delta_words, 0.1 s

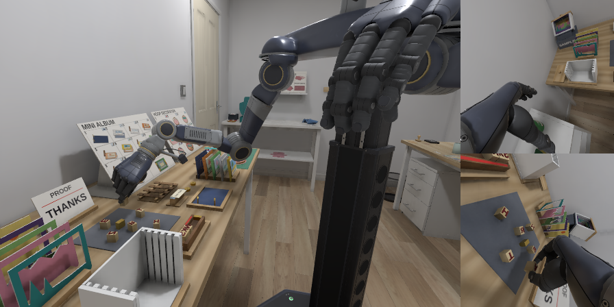R -315 317 647, -50 86 5, -10 0 -100, 7, tips 15 30 124, 16 61 126, 7 44 66, -10 40 58, -21 40 53. L 152 25 264, 0 100 0, 84 0 55, 96, tips 15 12 123, 21 -106 124, 4 -106 125, -13 -107 122, -28 -104 102. Base. Camera 384, 0 26 97, 100 -2 0

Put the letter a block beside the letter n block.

R right 21 up 4 near 9 ccw 13 close 7t502517495i503483494m500500497r500501498l500501499 L right 0 tipaway 0 B500500500
